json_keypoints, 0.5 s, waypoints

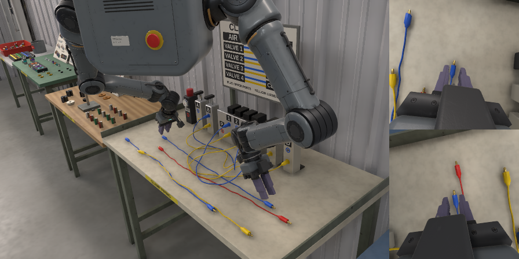R 101 -295 51, -27 -42 -86, -84 54 0, 25. L 491 260 51, 29 41 -87, 81 -58 0, 25. Base. Camera -850 -445 774, 83 34 -44, 33 -94 -9
{"right": {"points": [133.4, -244.2, 154.7, 119.3, -306.9, 50.9, 81.7, -282.5, 50.9]}, "left": {"points": [455.7, 210.8, 155.4, 508.8, 246.6, 51.5, 472.4, 272.7, 51.5]}, "base": [0.0, 0.0, 0.000]}

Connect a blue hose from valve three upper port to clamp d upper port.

{"right": {"points": [132.5, -244.7, 123.9, 119.2, -307.6, 20.2, 81.7, -283.2, 19.9]}, "left": {"points": [457.2, 210.5, 124.5, 510.0, 246.8, 20.6, 473.4, 272.6, 20.7]}}
